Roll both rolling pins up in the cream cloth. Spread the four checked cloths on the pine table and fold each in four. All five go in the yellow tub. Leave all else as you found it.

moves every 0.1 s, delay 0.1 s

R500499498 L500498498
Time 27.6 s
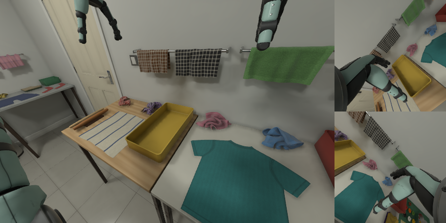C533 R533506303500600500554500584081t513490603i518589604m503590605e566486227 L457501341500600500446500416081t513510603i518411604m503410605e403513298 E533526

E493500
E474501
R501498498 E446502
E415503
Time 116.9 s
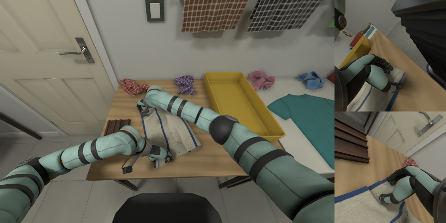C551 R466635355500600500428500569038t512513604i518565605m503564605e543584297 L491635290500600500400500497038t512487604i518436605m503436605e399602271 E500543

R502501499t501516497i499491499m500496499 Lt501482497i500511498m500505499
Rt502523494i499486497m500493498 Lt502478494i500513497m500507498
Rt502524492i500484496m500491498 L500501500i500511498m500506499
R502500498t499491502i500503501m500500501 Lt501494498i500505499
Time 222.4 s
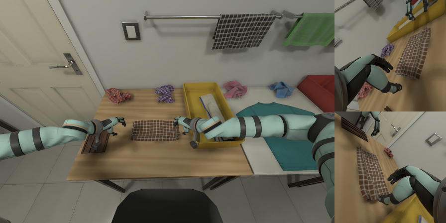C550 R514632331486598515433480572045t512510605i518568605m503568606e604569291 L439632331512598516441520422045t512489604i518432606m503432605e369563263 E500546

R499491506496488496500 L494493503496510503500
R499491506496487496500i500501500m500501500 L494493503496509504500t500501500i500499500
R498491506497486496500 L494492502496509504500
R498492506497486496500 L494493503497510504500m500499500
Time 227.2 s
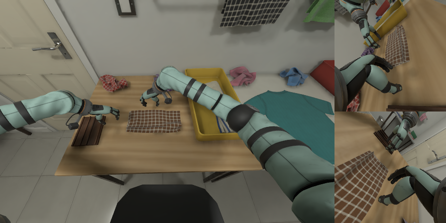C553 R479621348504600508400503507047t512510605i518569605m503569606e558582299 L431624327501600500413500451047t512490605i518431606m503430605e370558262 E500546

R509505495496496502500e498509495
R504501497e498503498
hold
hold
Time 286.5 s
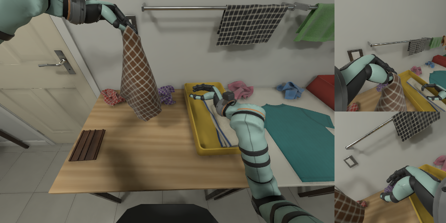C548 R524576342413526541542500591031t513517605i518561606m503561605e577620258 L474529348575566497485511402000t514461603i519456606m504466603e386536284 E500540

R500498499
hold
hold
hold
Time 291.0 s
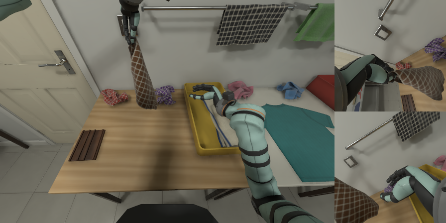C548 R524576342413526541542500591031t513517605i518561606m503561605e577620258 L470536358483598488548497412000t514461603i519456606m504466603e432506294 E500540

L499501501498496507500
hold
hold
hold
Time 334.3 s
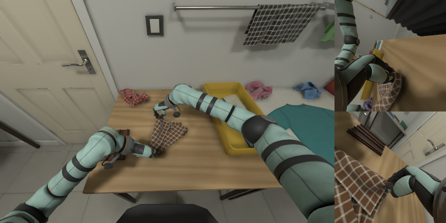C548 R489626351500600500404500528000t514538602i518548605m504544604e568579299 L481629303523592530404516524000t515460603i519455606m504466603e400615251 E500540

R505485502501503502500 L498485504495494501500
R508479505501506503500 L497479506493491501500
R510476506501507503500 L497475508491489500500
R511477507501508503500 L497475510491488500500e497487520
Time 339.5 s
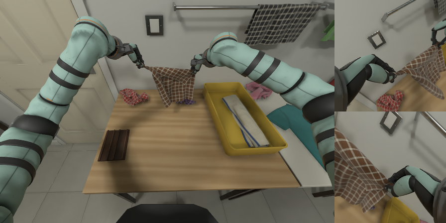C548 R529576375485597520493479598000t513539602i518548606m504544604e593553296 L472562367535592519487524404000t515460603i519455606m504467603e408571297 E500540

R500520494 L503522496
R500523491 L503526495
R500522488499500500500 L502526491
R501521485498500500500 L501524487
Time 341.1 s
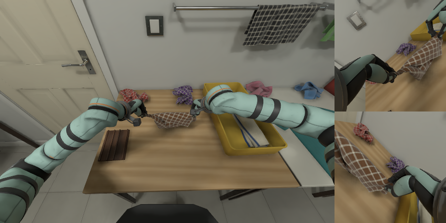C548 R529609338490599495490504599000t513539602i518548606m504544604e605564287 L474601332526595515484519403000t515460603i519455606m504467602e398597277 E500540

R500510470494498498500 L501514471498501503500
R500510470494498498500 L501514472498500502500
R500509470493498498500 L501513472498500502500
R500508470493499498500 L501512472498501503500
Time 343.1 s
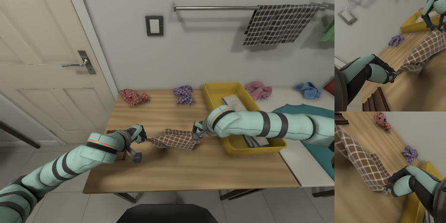C548 R529618315496597478485521597000t513539602i518548606m504544604e608566284 L474613311520597510481514403000t515460603i519455606m504467602e396605266 E500540

R500512502497500500500 L501507504
R499511502 L501509505499500501500
R500509503 L501511507497501501500
R500508505 L502512507495501501500
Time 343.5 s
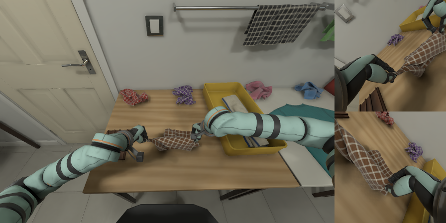C548 R529623316497596474485526596000t513539602i518548606m504544604e607569284 L475616313519598509481513403000t515460603i519455606m504467602e397606265 E500540

R500507508 L502513508493501501500
R500506509 L501513508493501501500
R500506509 L501512508495501501500
R500506509 L501509506497501501500
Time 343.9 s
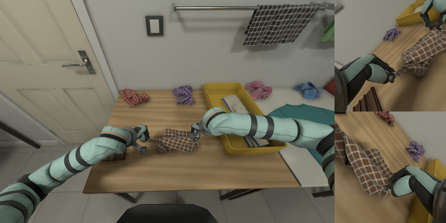C548 R529627319497596473485526595000t513539602i518548606m504544604e605571285 L475623317518598499479503402000t515460603i519455606m504467602e398605267 E500540

R500507509501500500500 L501507505
R500508509502500500500 L501507505
R500508509503500500500 L500506505
R500508510504500501500 L500505504
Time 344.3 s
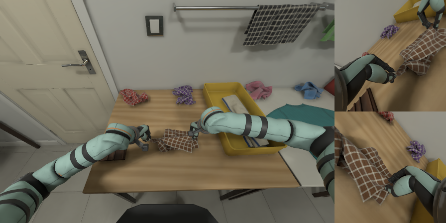C548 R530631324497597475485525596000t513539602i518548606m504544604e604574285 L476627320517599496478500402000t514459603i519455606m504468602e399606268 E500540

R500508511505501501500 L501503504
R500507508504501500500 L501502503
R500504505503500500500 L500501501
R500501502
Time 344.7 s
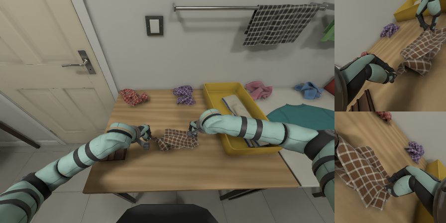C548 R529635329496598480486519597000t513539602i518548606m504544604e603577284 L476629322517599496478500402000t514460603i519455606m504468602e400606268 E500540

hold
R500499500501500500500 L500498499
hold
hold
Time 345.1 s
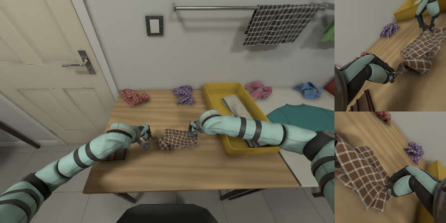C548 R530636330496598482485517597000t513539602i518548606m504544604e603578284 L476630322517599496478500402000t514459603i519455606m504468602e400606268 E500540

hold
R500498498
hold
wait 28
R500496497498500500500 L500497498
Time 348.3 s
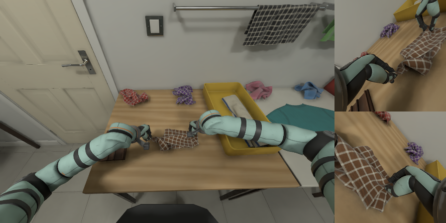C548 R530636329496598482486517597000t513539602i518548606m504544604e603578284 L476630322517599496478500402000t515460603i519455606m504468601e400606268 E500540

R500493494496500500500 L499496496
R500491491495500499500 L499495494
R500490489495500499500 L499495492
R500492488 L499496492
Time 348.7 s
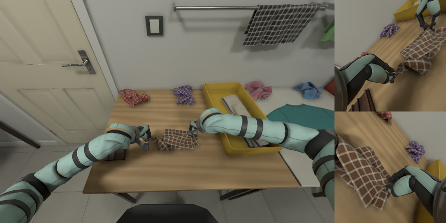C548 R530633327496597477486522596000t513539602i518548606m504544604e603576285 L476629321517599496478500402000t515460603i519455606m504468601e399606267 E500540

R500495487498500500500 L499497493
R499497485 L499498494
R500499485 L499498494
R500500485 L500499494
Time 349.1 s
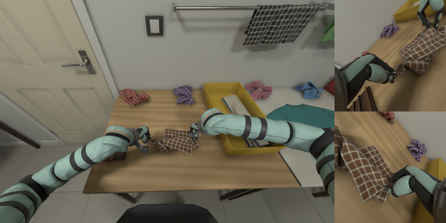C548 R529631321496596474486525596000t513539602i518548606m504544604e604574284 L476628318517599497479500402000t515460603i519455606m504468601e398606266 E500540

R500499484 L500499495
R500499484 L500499495
R500500485 L500499495
R500501485 L499499495
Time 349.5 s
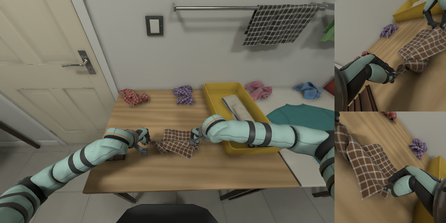C548 R529632315496596474486525596000t513539602i518548606m504544604e606575283 L476628316517599497479500402000t515460603i519455606m504468601e398607265 E500540

R499502485501500500500 L499499495
R499503485502500500500 L500500495
R499504486503500500500 L500500496
R499504489503500500500 L500500497
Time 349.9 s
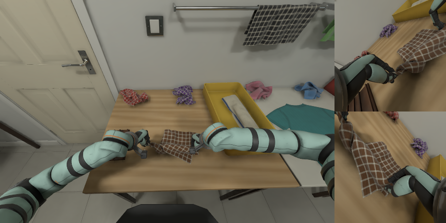C548 R529633309496597475486524596000t513539602i518548606m504544604e607577281 L475628314517599497479500402000t515460603i519455606m504468601e397607264 E500540

R499502492 L499500497
R500501495 L499500498
hold
hold
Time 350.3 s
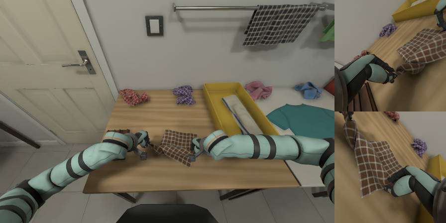C548 R529635306496597478486521597000t513539602i518548606m504544604e607579279 L475629314517599496478500402000t515460603i519455606m504468601e397608263 E500540

hold
R500498500501500500500t503522488i498478489m500493496
Rt501508496i499489495m500500499
R501499499t500491502i499501499m500508501
Rt500485502i499506499m501510501
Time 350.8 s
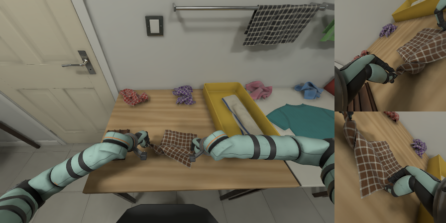C548 R529635306496598479486521597000t513539602i518548606m503544604e608579279 L475629314517599496478500402000t515460603i519455606m504468601e397608263 E500540

Rt500483503i499507500m501510501
Rt500489502m500505501
Rt500496501i500502500
hold
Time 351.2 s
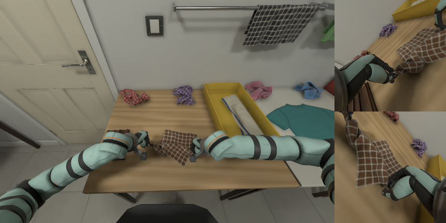C548 R529635306496598479486521597018t513524604i517554605m504555605e608579279 L475629314517599496478500402000t515460603i519455606m504468601e397608263 E500540

Rt500501500m500499500
hold
R500496499501500500500t500498500i500503501m500502500
R501489499503499500500
R501484499506499499500t500496500i500504500m500504500
R501484499508498499500t500494500i500505500m500506500e502493502
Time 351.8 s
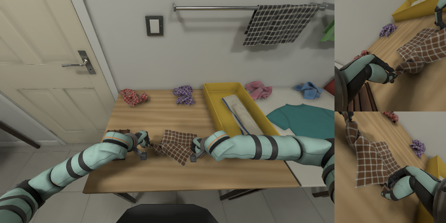C548 R529633306496598481485519597021t513523605i517556606m503556606e608578279 L475629314517599496478500402000t515460603i519455606m504468601e397607263 E500540

R499488497508496499500t500497500i500502500m500503500e501495501
R494494494508493499500t500493500i500507500m500507500
R489498492507491500500t500498500i500502500m500502500
R484500488506489500500t500493500i500507500m500507500
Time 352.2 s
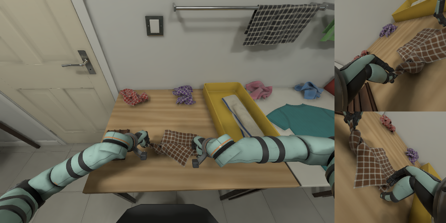C548 R529629305499600493479507598030t513518605i517561606m503561606e609577279 L475629314517599496478500402000t515460603i519455606m504468601e397607263 E500540

R480501486505488499500t500498500i500502500m500501500
R482502488503489499500t500494500i500506500m500505500
R487501491501492500500
R494499495
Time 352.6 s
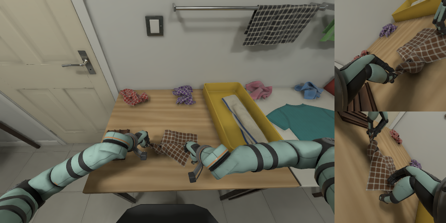C548 R521630300501600500463500593040t513513605i517566606m503566606e605581281 L475629314517599496478500402000t515460603i519455606m504468601e397608263 E500540

hold
hold
R496501500500503500500t500501500i500499500
R492502500500507500500t500502500i500498500m500498500
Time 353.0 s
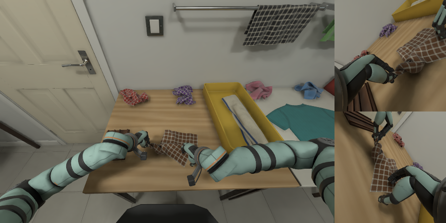C548 R520630299500600500460500592047t513510605i517569606m503569606e604582281 L475629314517599496478500402000t515460603i519455606m504468601e397608263 E500540

R490504501500509500500t500506499m500498499
R490506501500509500500t500502500
R492507500500508500500t500504500i500498500m500498500
R495507500501506500500t500498500i500499499m500500501
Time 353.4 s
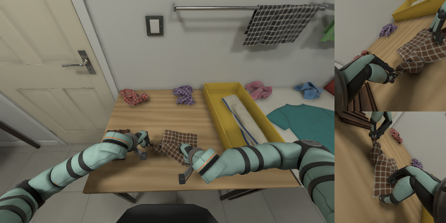C548 R516632300500600500470500595042t513513604i517568606m503567605e597588283 L475629314517599496478500402000t515460603i519455606m504468601e397608263 E500540

R497509500501504500500
R499510499t500498500m500501500
R500509499i500501500e500502499
R500506499
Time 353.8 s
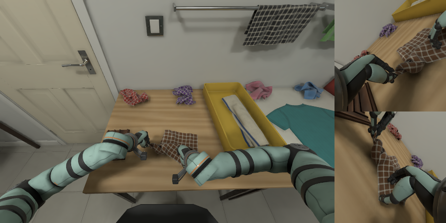C548 R514637301500600500478500597042t513512604i517566605m503567606e594593282 L475629314517599496478500402000t515460603i519455606m504468601e397608263 E500540

R500502499
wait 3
R500501499i501500501
Rt500502500i500498501m500498501
Rt501507499i500496500m500498500
Rt501514498i500492499m500496499
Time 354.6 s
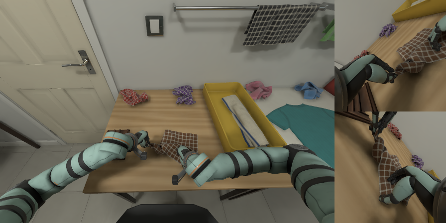C548 R514638301500600501478499597042t513512605i518566606m503566605e594593282 L475629314517599496478500402000t515460603i519455606m504468601e397608264 E500540

Rt501518497i500489498m500494499
R501500498i500489498m500494499
R501500498m500495500
Rt500501500i500497500m500496500
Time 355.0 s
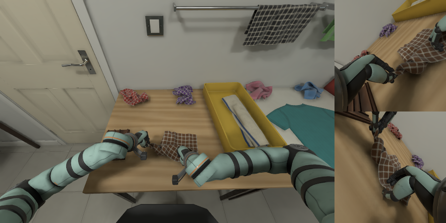C548 R514638301500600501478499597018t514528602i517557604m503561604e594593282 L475629314517598496478500402000t515460603i519455606m504468601e397607263 E500540

R500500499t500498501
Rt499496502i500502501
Rt499496502m500499501
hold
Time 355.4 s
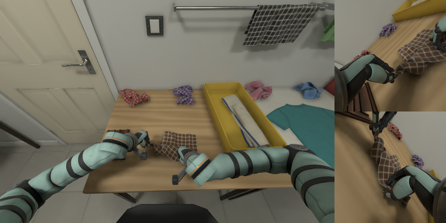C548 R514638301500600501478499597014t513529603i517554604m503558604e594593282 L475629314517599496478500402000t515460603i519455606m504468601e397607264 E500540

Rt500497501i500502501
R501501498t500496501m500499501
Rt500495501
Rt500498501i500500501
R500501499499501500500t500502499
Rt501510497i500495499m500497499
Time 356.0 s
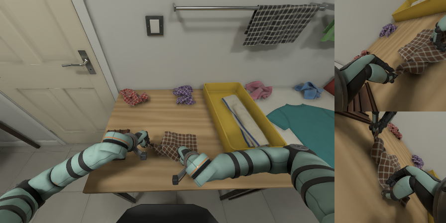C548 R514638301500600501478499597019t513525604i517555605m503557605e594593282 L475629314517598496478500402000t515460603i519455606m504468601e397608264 E500540

R501500498t501517494i500491497m500495498
Rt501517494i500490496m500494498
R500500499t502519492i500488495m500493498
R500500499t502514494
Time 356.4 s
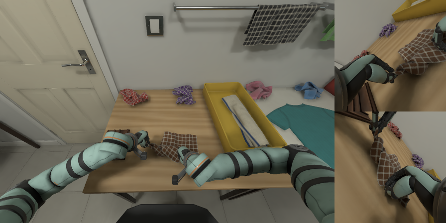C548 R514639300500600500478500598001t514537601i518549603m503552603e594593281 L475629314517599496478500402000t515460603i519455606m504468601e397607263 E500540

R500500499t501512495i499491497
Rt501510496i499492497
R500501499t500507497i499493498m500499500
hold
Ri500492498
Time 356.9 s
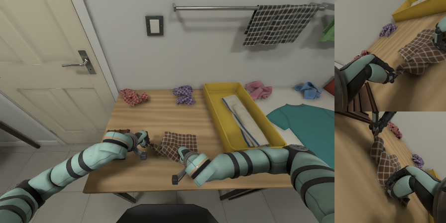C548 R514639301500600500478500598000t514538601i518549604m503550603e594593282 L475629314517599496478500402000t515460603i519455606m504468601e397608264 E500540

Rt501511496i500490497m501497500
Rt503520489i499484493m501494498
R500501499t503522488i499483492m501493497
R500500499t503523487i499482492
hold
R501501499i502481492m500492497
Rt505523487
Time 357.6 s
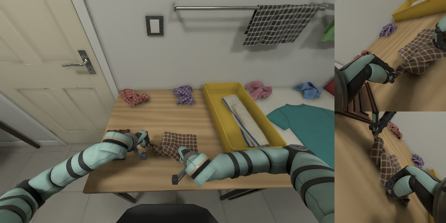C548 R514638301500600500478500598000t512539601i515549604m504549603e594593282 L475629314517598496478500402000t515460603i519455606m504468601e397607264 E500540

hold
Rt504524486i499480491m501494497
hold
hold
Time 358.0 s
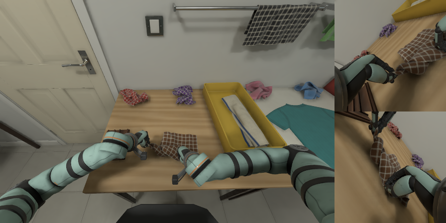C548 R514638301500600500478500598000t514539602i518549604m504545602e594593282 L475629314517599496478500402000t515460603i519455606m504468601e397608264 E500540

R500501499m500495498
R500500499i498479490
R500499499
Rt503525485m500495497
R500497499
R500496499
R500494499m501495498
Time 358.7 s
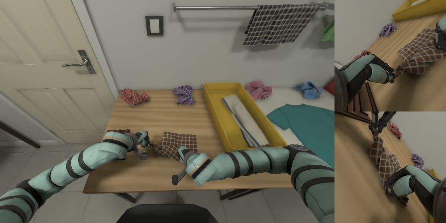C548 R514638300500600500478500598000t514539602i518549605m503544602e594593282 L475629314517599496478500402000t515460603i519455606m504468601e397607263 E500540

R500492499
R500490499
R500488499
R500486499
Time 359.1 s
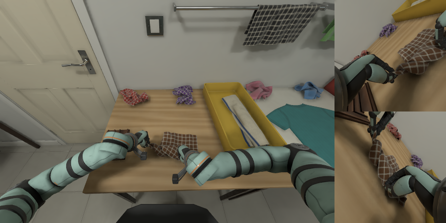C548 R514635300500600500478500598000t514539602i518549605m504544603e594592282 L475629314517599496478500402000t515460603i519455606m504468601e397607263 E500540

R500485499
R500491499
R500497499
hold
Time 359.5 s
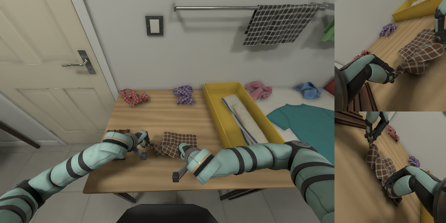C548 R514630300500600500478500598000t514539602i518549605m504544603e594590284 L475629314517599496478500402000t515460603i519455606m504468601e397607263 E500540

hold
R503493505501500502500 L500493502501500500500
R506487511501500505500 L499487505502500499500
R509482516500500507500 L499482507503499499500
R511478519500500509500i498478490 L499478510505499499500
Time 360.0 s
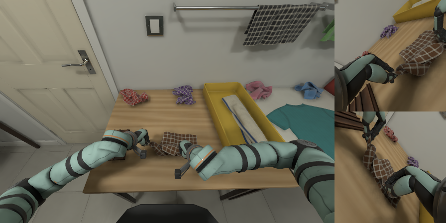C548 R515628303497600501479499598000t514539602i518549605m504544603e597588283 L475626315517598498478502402000t515460603i519455606m504468601e397607265 E500540

R512476521501500509500e523475494 L499477512505499499500
R511476521501500508500t503525485 L498477512504499499500
R510475521501500508500i498478489m500494497 L498476512503499499500
R510475521501501508500t503526484 L499475513503500499500
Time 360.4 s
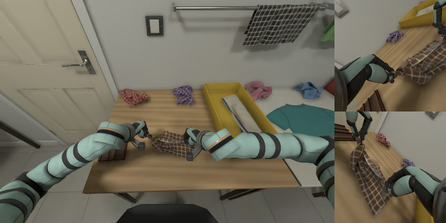C548 R520618312484599501479496598000t514539602i518549605m504544603e606578281 L474617320519598504480508402000t515460603i519455606m504468601e397604269 E500540

R510475520501501508500 L499475514503500499500
R510474520501501508500 L499475515502499499500
R509474520501501507500 L499476515502499498500
R509474520501501507500 L499475515503500498500
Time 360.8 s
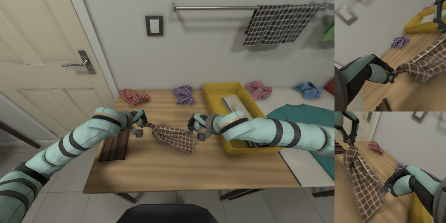C548 R524607322472596502481492598000t514539602i519549605m504544603e613569277 L474607327520598508481512403000t514460603i519455606m504468601e398598275 E500540

R508474520501501507500 L499475515
R508474520501502506500 L499475516502499499500
R507475520501502506500 L500475517502499498500
R506475521501501506500 L499476517
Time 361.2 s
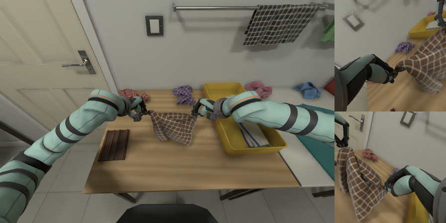C548 R528596331462593504483489598000t514539602i519549605m504544603e616563275 L474596335523597511482515403000t514460603i519455606m504468601e399592282 E500540

R505476522501501506500 L499476518502499499500
R504476522500502505500 L499476519
R504476522500502505500 L499476519
R503477523501501505500 L499477520502499500500
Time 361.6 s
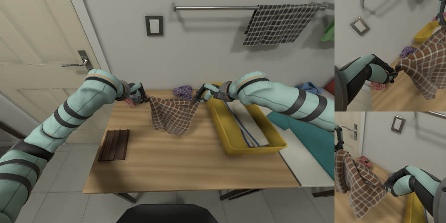C548 R530586342455589505486487598000t514539602i519549605m504544603e616559277 L474586343524596513483517403000t515460603i519455606m504469601e401586288 E500540

R503477523501501505500 L500477520
R503477523500502505500 L500477521501499500500
R503478524500502504500 L499477522501499500500
R503478525501501504500 L498477523502498500500
